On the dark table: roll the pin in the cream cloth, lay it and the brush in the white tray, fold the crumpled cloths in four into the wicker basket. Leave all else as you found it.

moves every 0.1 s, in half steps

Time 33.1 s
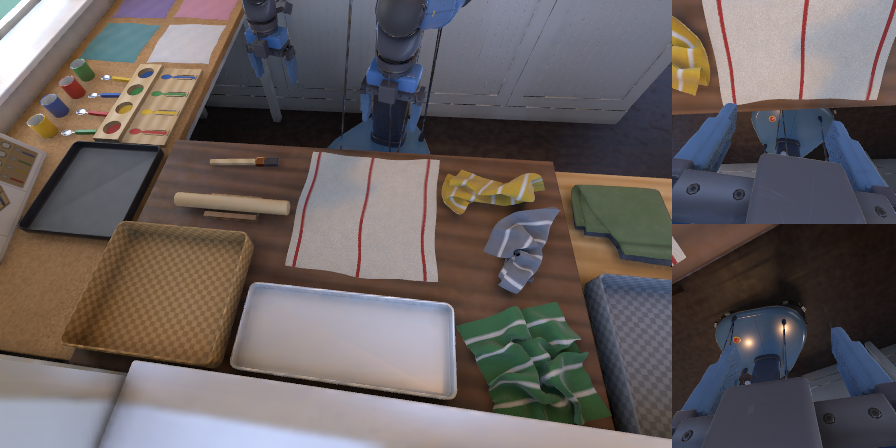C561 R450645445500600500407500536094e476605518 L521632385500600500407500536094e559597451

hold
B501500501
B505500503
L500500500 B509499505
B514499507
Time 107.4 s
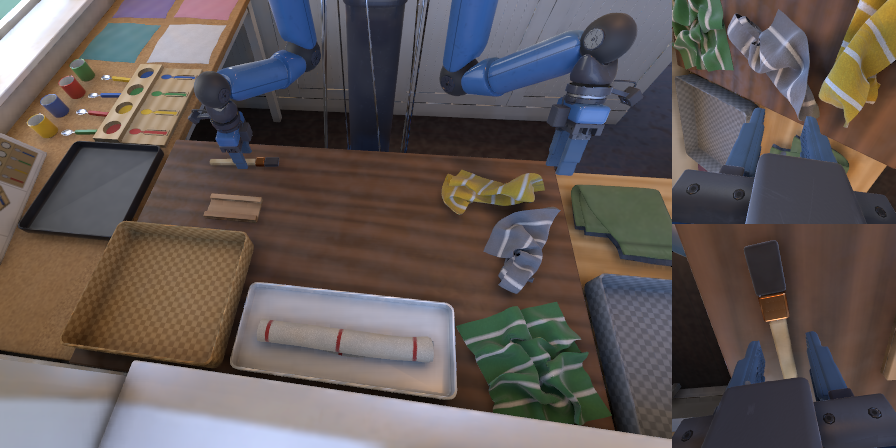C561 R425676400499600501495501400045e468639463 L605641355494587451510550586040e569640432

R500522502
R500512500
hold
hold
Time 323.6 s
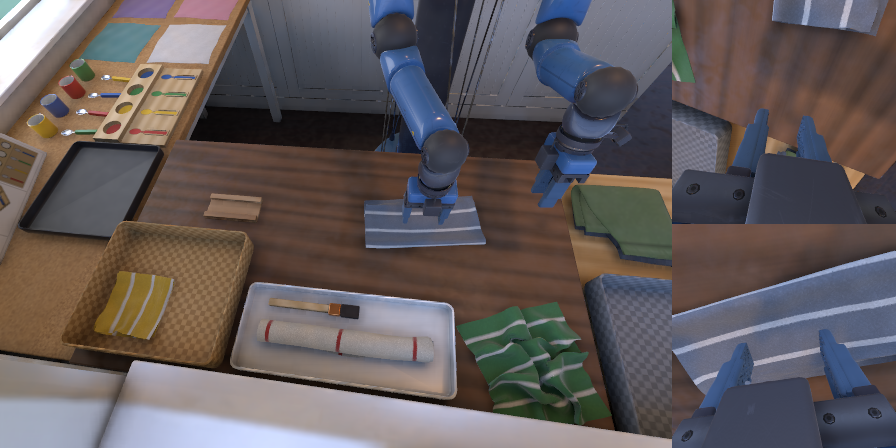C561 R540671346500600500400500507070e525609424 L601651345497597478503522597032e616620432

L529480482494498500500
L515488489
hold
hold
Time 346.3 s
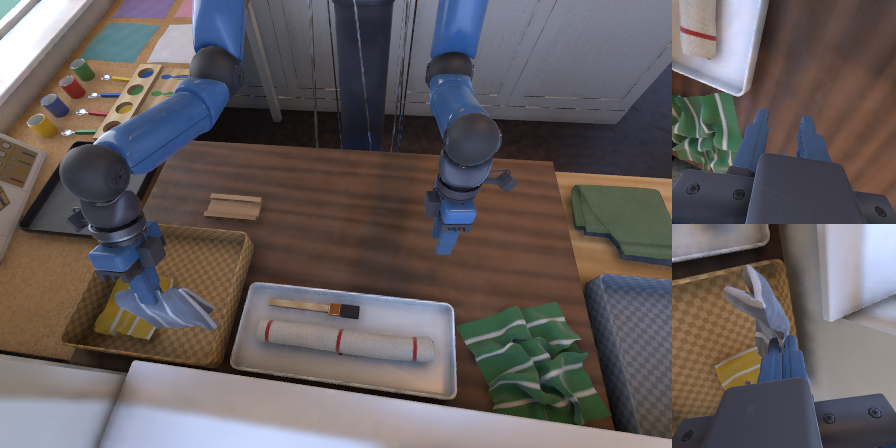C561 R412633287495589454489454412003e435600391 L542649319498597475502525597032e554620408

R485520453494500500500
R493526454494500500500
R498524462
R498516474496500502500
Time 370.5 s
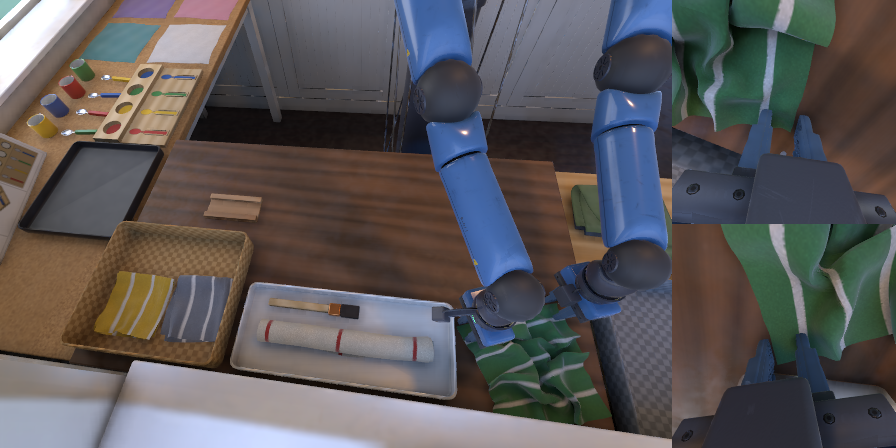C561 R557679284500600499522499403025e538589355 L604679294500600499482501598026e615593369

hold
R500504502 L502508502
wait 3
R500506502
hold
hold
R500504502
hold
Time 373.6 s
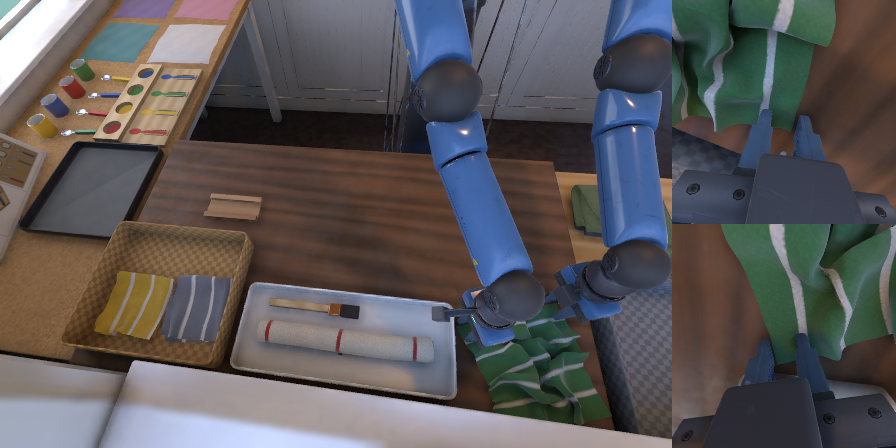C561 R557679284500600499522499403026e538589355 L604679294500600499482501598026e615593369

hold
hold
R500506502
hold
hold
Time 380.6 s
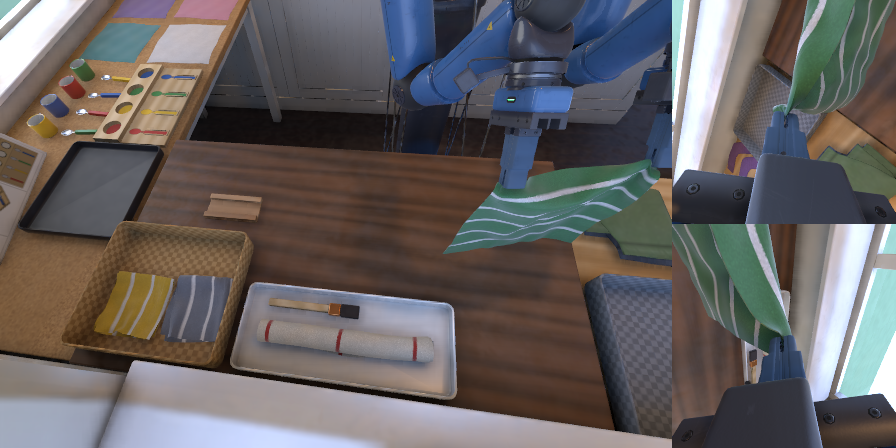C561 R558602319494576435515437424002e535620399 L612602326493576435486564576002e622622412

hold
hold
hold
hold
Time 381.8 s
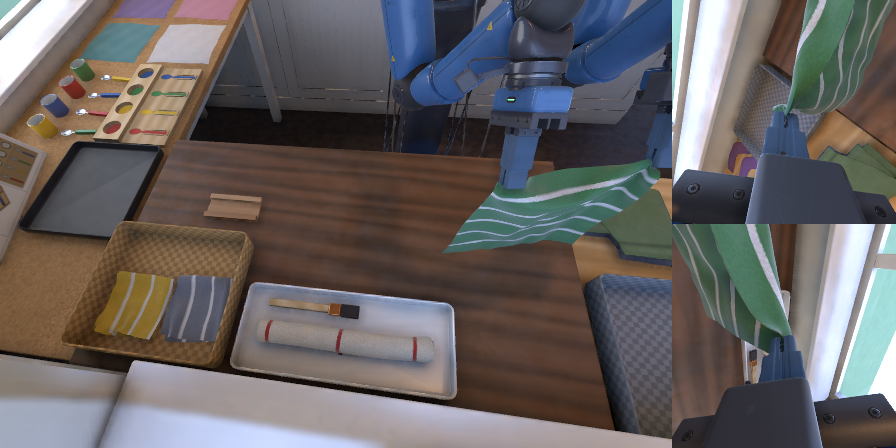C561 R558602319494576435515437424002e535620399 L612602326493576435486564576002e622622412

hold
hold
hold
hold
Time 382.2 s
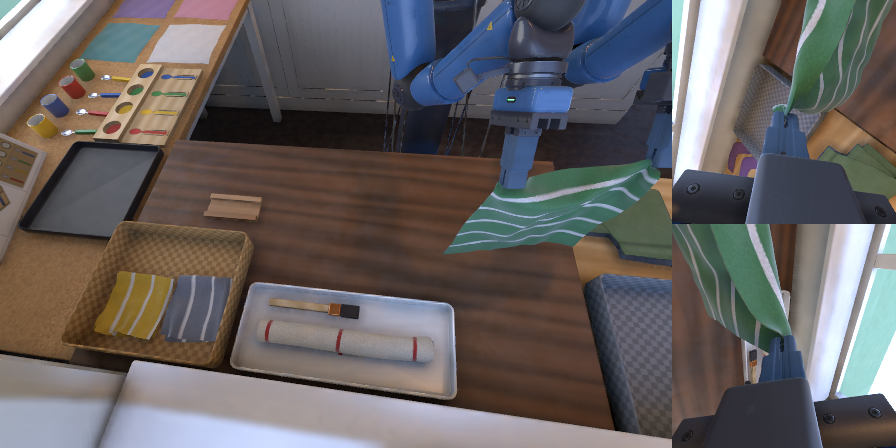C561 R558602319494576435515437424002e535620399 L612602326493576435486564576002e622622412

hold
hold
hold
B498498498
B493492495
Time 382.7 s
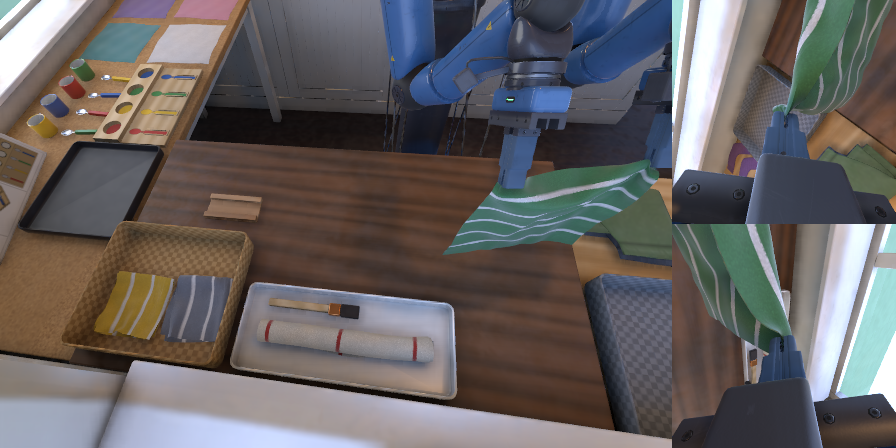C561 R557602319493576435514437424002e535620399 L611603326493576435486563576002e622622412

B488486491
B482480488
B477474484
B473469481
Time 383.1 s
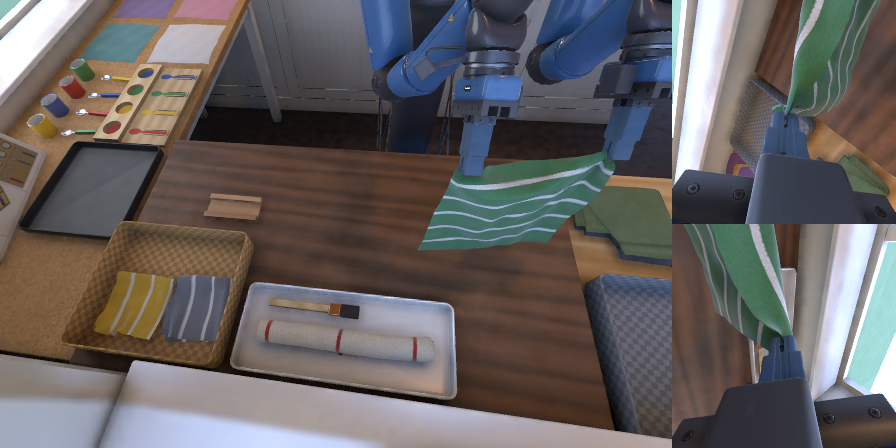C561 R541602327491576436511437423002e524620407 L596603332490576436489563577002e611622416

B470466478
B468464477
B466463476
B466463475
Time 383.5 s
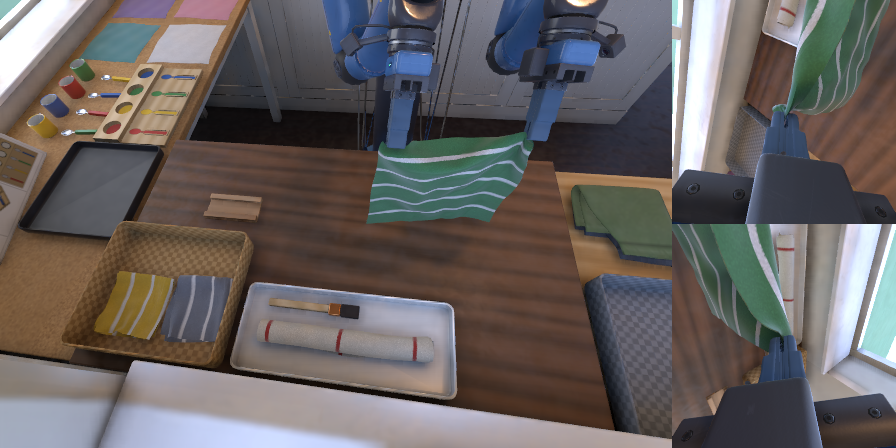C561 R514602343486576436506437423002e504620422 L569602343486576436495564577002e592622426

B466463475
B468464477
B470466479
B473470481
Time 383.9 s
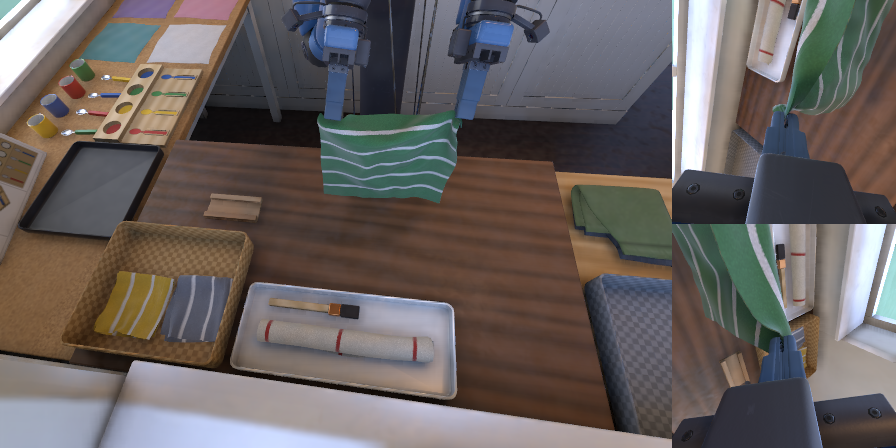C561 R489602360482576437500436423002e484620440 L544602356482576437500564577002e572622437

B477474483
B482480486
B487485490
B493492494
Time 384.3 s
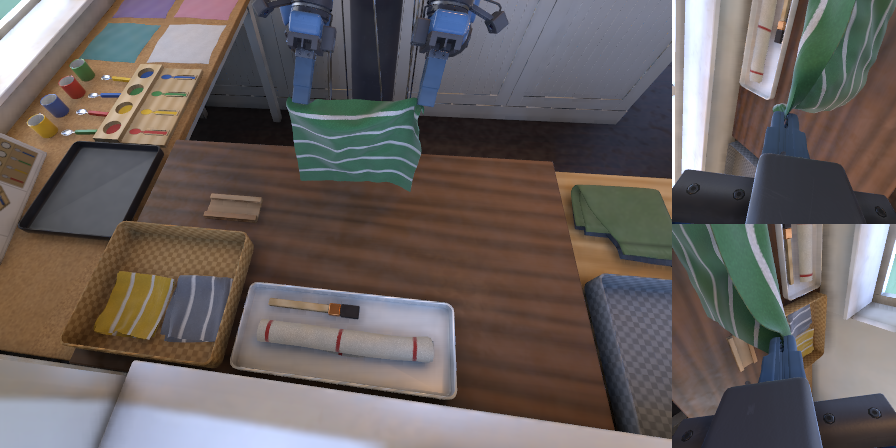C561 R477602369480576438497436423002e473620451 L531602364479576438503564577002e561622444

hold
hold
hold
hold
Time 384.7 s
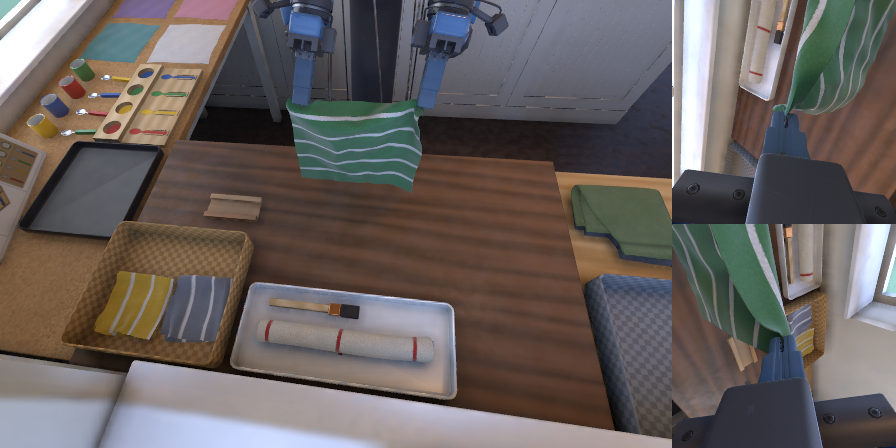C561 R478602368479576438497437423002e473620452 L532603363479576438503563577002e561622445

hold
hold
hold
hold
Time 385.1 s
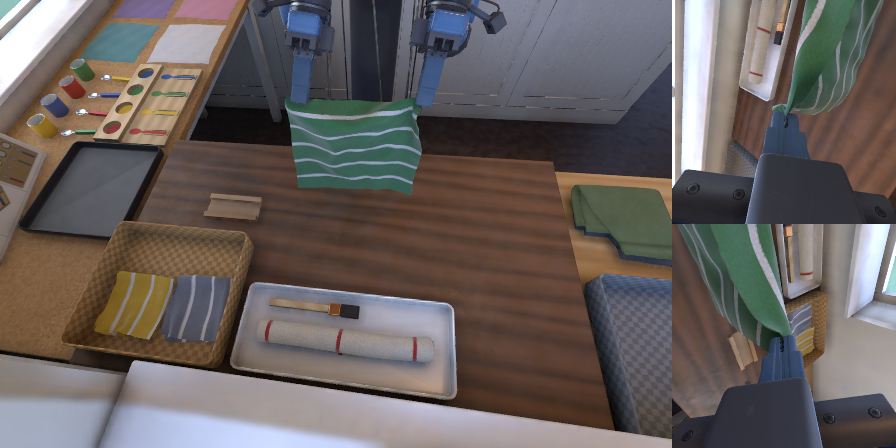C561 R477602369479576438497436423002e473620452 L531602364479576438503564577002e561622445

hold
hold
hold
hold
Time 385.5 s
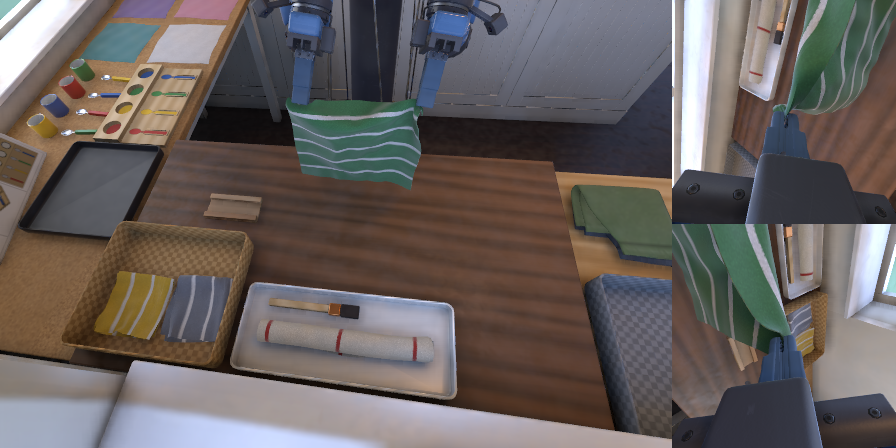C561 R477602369479576438497437423002e473620452 L532602363479576438503564577002e561622445

hold
hold
hold
hold
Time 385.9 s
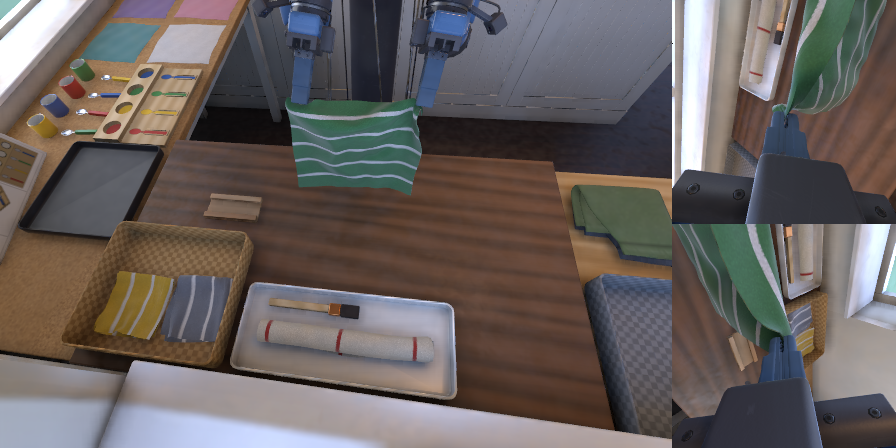C561 R477602369479576438497436423002e473620452 L532602363479576438503564577002e561622445

hold
hold
hold
R500502504498500498500 L502502504498500498500
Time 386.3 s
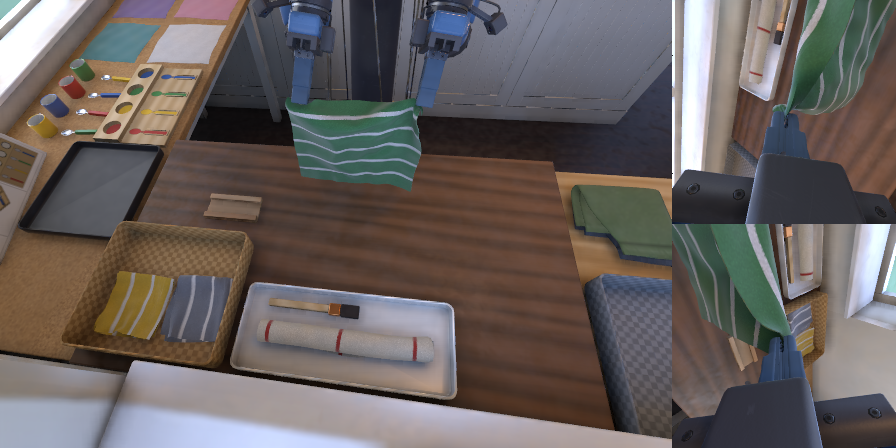C561 R477602369479576438497436423002e473620452 L532602363479576438503564577002e561622445

R498504510498498494500 L504504508498498494500
R497506514498496490500 L507506514498496490500
R497508518495496488500 L509508516495494488500
R497512520495496488500 L509508518495496488500
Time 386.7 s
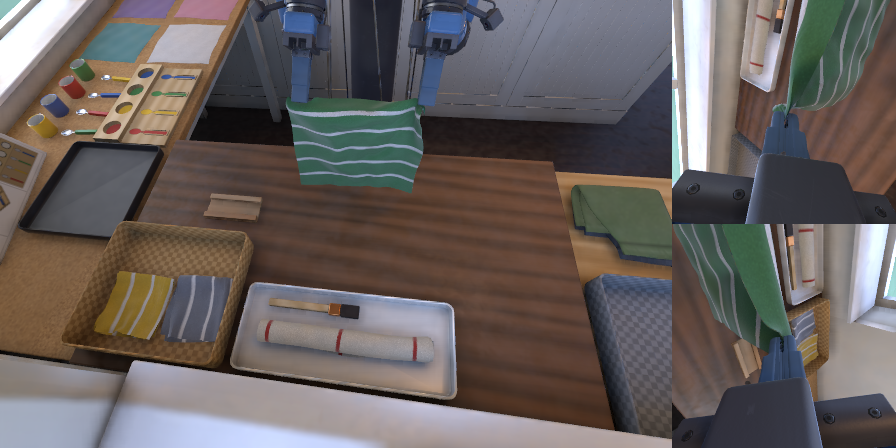C561 R476604372487575436494435425002e470622456 L533604366487575436506565576002e561623448

R497510520496496490500 L509508518495496488500
R499506516496496492500 L507506514496496490500
R498504510498498494500 L506506510498496494500
R498504506
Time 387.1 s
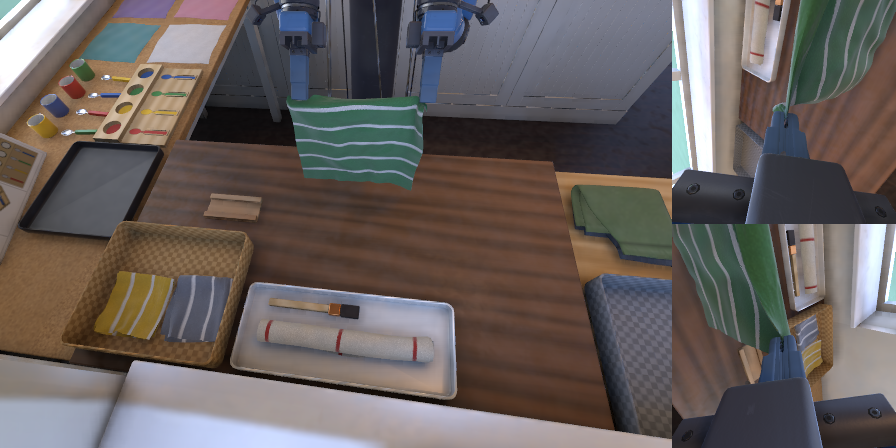C561 R476605375493574434492433426002e468623463 L535605369493574434507567574002e562624453

R500502502500500498500 L502500500500500498500
R500500500
hold
hold
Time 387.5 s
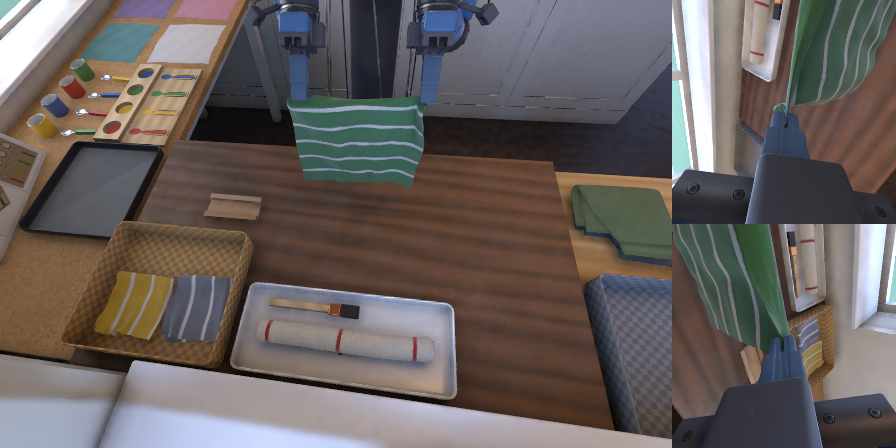C561 R476605375493575434492433426002e467624463 L535605369493574434508567574002e562624453

hold
hold
hold
hold
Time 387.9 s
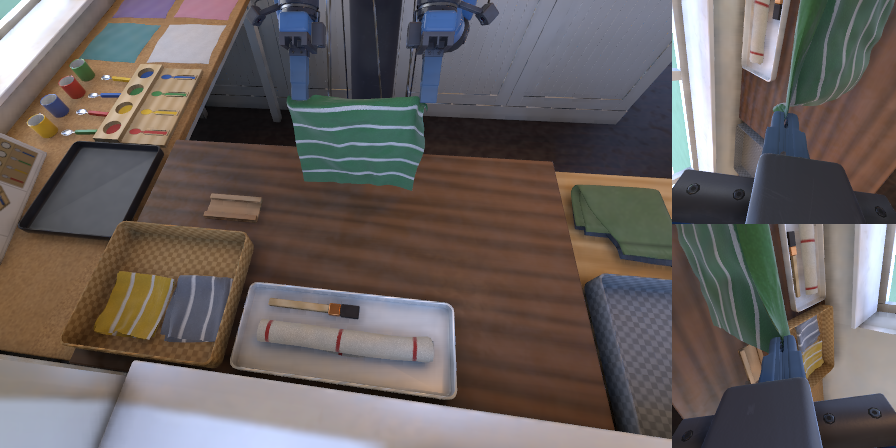C561 R476605375493575434492433426002e467624463 L535605369493574434508567574002e562624453

hold
hold
hold
hold
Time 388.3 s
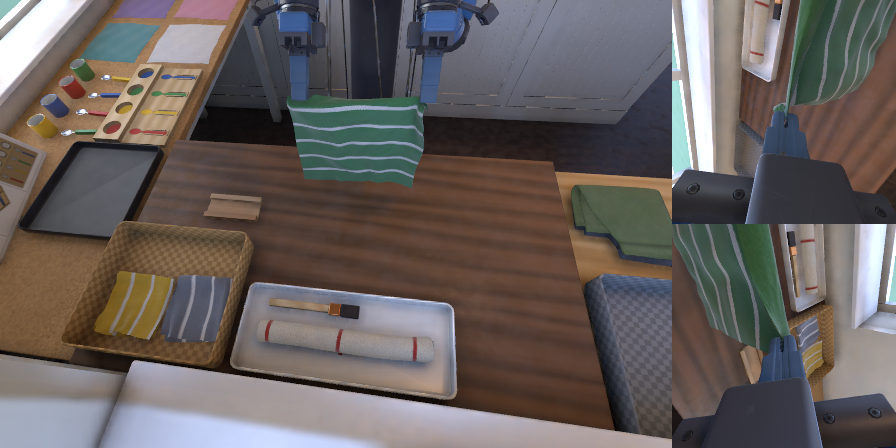C561 R476605375493575434492433426002e467624463 L535605369493574434508567574002e562624453

hold
hold
hold
hold
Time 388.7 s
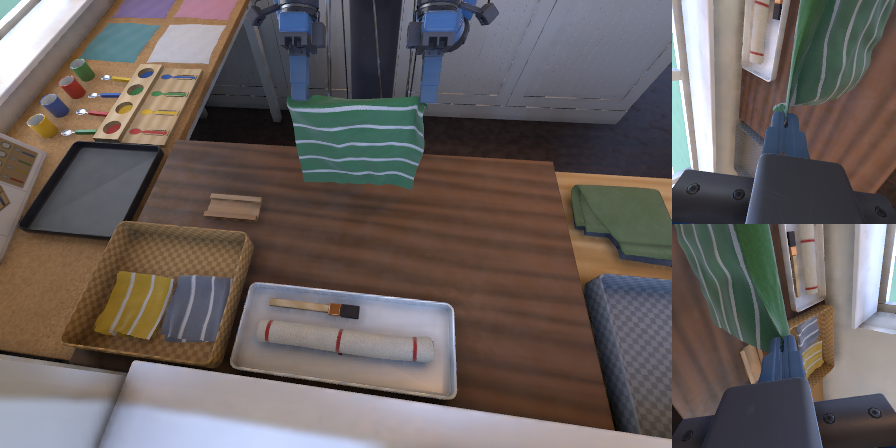C561 R476605375493575434492433426002e467624463 L535605369493575434508567574002e562624453

hold
hold
hold
hold
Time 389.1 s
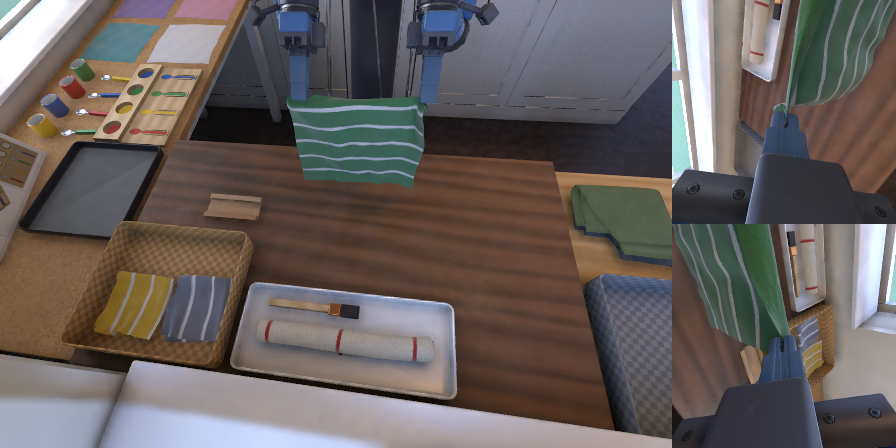C561 R476605375493575434492433426002e467624463 L535605369493575434508567574002e562624453

hold
hold
R500508502 L500508504
R498518506498500500500 L500518506498500500500
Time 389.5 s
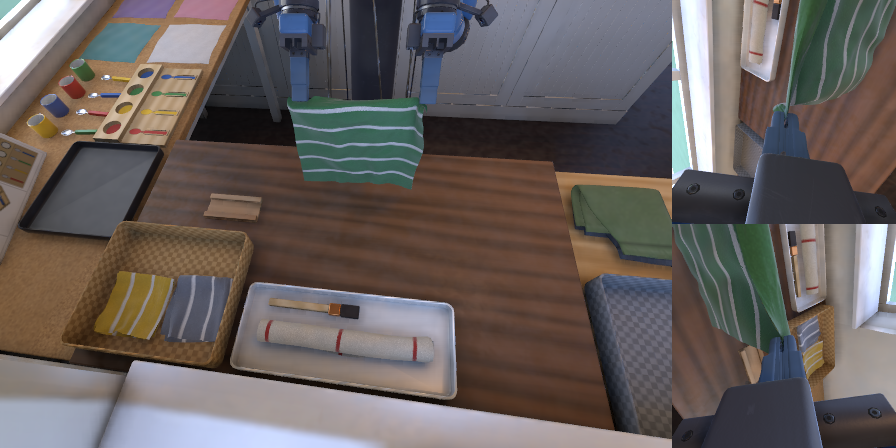C561 R476607375493574434492433426002e467624464 L535607369493575434508567574002e562624454

R498526510 L500528510
R498532510496500502500 L500532510498500500500
R498534502498500502500 L500534502
R498530492 L500532492
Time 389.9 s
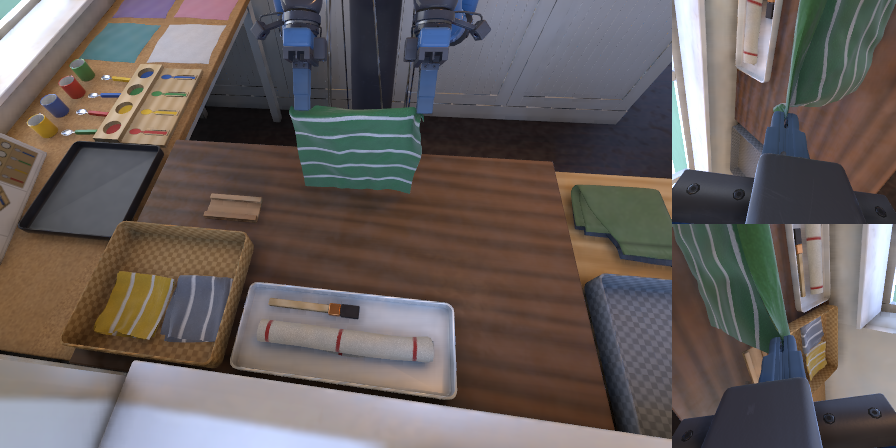C561 R476614376493573432493432427002e465625472 L535614370493574433508568573002e566625461

R497528478504500500500 L499528480502498500500
R497526470506500500500 L499526470504498500500
R494524466504502500500 L498524466506500500500
R494524466504502500500 L498524468506500500500
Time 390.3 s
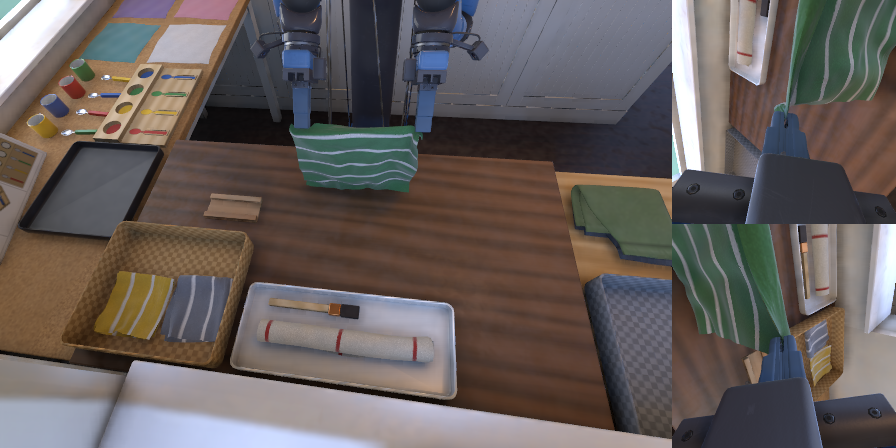C561 R475620370493576435492435425002e465625470 L534620364493576435508565576002e565625459

R496522468504500500500 L496522468504500500500
R497522470504500500500 L497522470504500500500
R495522470504500500500 L499522470
R497524470504500500500 L498524468504500498500
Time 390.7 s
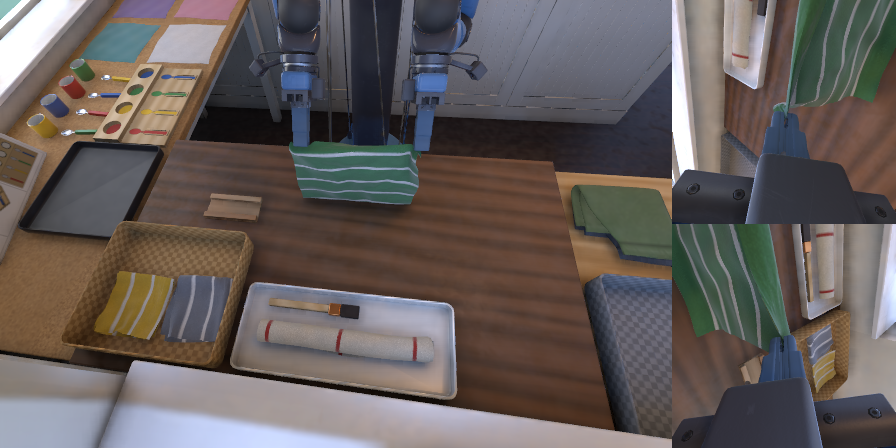C561 R474625363493578438492437423002e466624465 L533625357493578438508563577002e564624455

R496524468504500500500 L496524468
R494524468504500500500 L496522468504500500500
R494522468504500500500 L498524468504500500500
R497522470 L498524468504500500500
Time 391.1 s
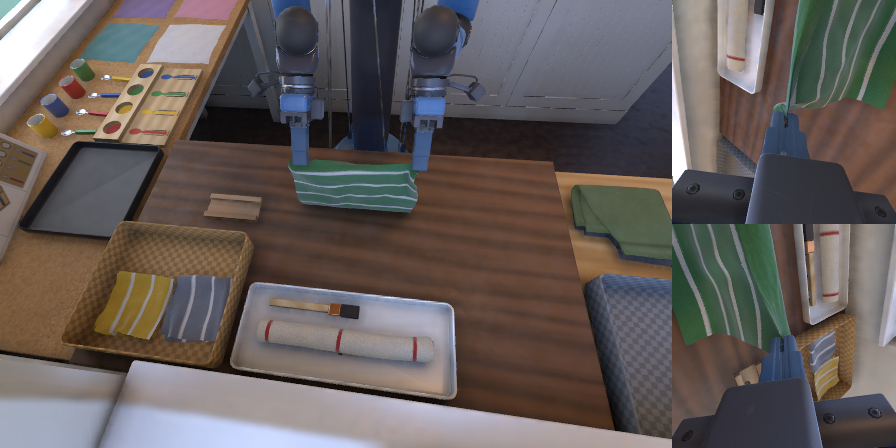C561 R474630356494580440492440421002e466623460 L532631350494580440508560580002e562623450

R497524470504500500500 L499524470504500500500
R496524468 L499522470
R496524468504502500500 L496522468504500498500
R495524470504502500500 L496524468
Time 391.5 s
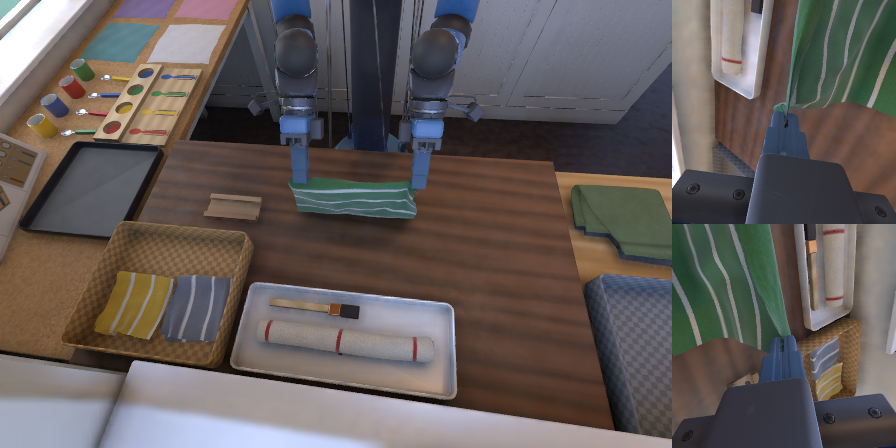C561 R473636349494582442492442419002e466622455 L532636343494582443508558581002e561622445

R495524470504500500500 L497524470504500500500
R497524470504500500500 L499526472504500500500
R497524470504500500500 L499524470
R497524470 L499526470504500500500
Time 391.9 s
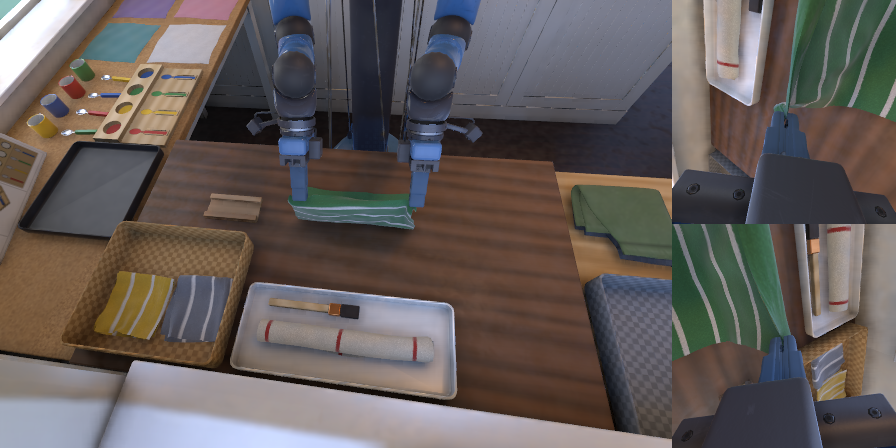C561 R472642342494583445492445417002e467620450 L531642336494583445509555583002e560620440

R497524470504500500500 L499524470504500500500
R497524470 L499524470504500498500
R495524470504500500500 L497524470
R495526470 L497526470504500500500
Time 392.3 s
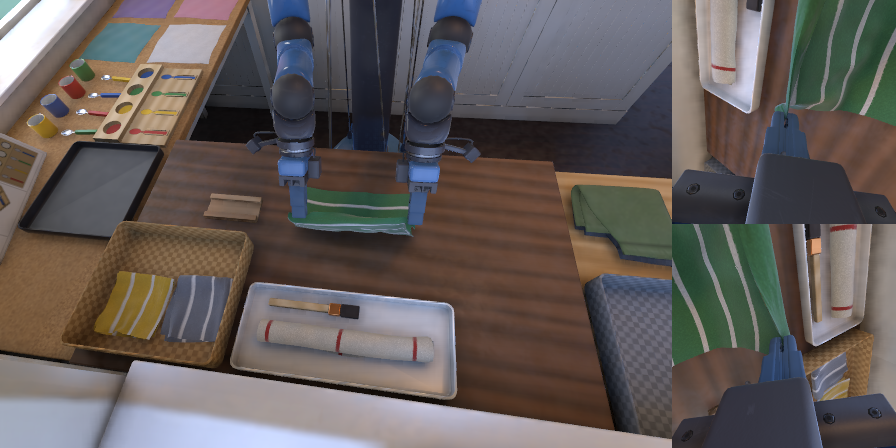C561 R471647335495585447492447416002e467618444 L530648329494585447509553584002e558618435

R497526470504500500500 L497526470504500500500
R497524470504502500500 L499524470504500500500
R497524470504502500500 L499524470
R497524470 L499524470502500500500
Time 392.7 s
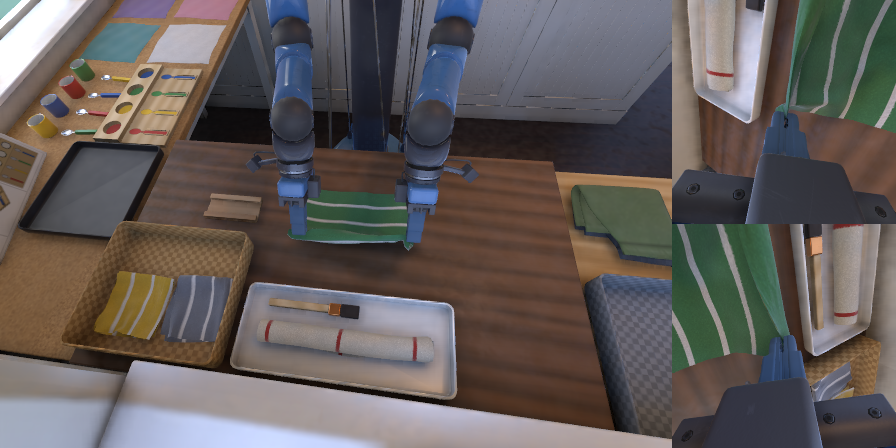C561 R471653329495586450491450414002e467614438 L530653323494586450509550586002e557615428

R497524470502500500500 L499526472504500498500
R495526472504500500500 L497524470
R495524470504500500500 L497526470502500500500
R497524470 L499524472504500500500
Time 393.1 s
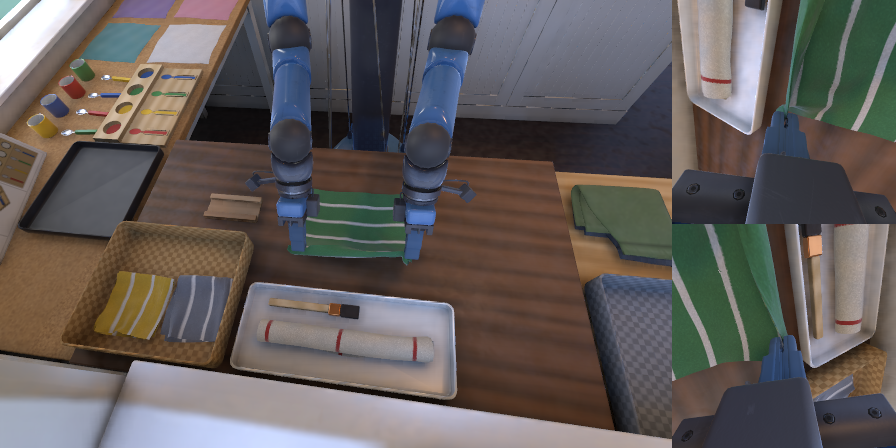C561 R470659322495588452491452413002e467610431 L529659316495588452509548587002e555611422

R497520476502500500500 L499518476
R497514484 L499512482
L500506492
R500500500
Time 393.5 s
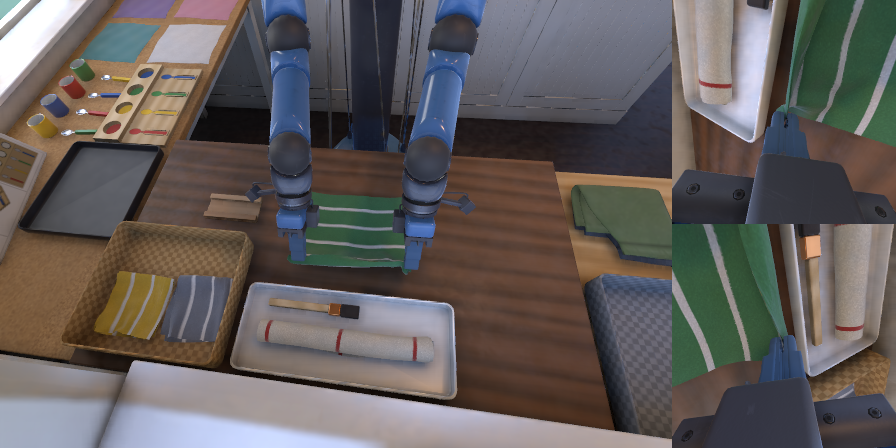C561 R470662319495588453491452413002e467607426 L529662313495588453509547588002e555608417

hold
hold
R500496508 L502498508
R501492514 L501494516
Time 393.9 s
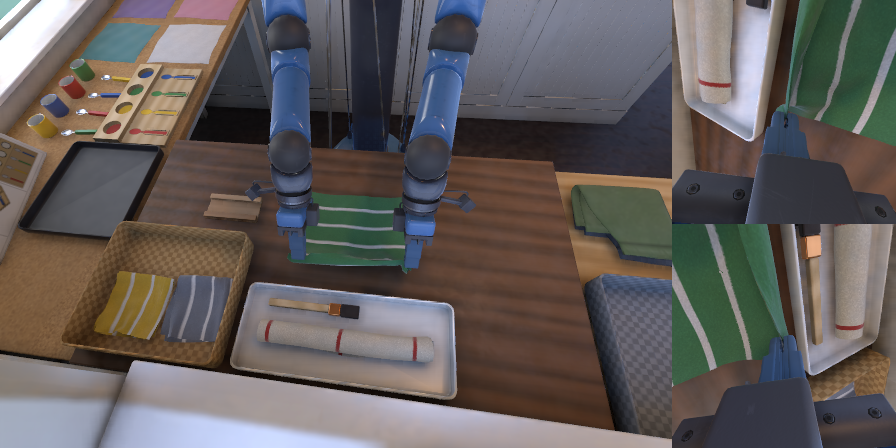C561 R470661320495588453491452413002e467608427 L529662314495588453509547588002e555608418

R503488524498500502500 L501488524498500498500
R503484530496500502500 L501484530496500498500
R504484534 L502484534
R504486534496500500500 L502488532496498500500
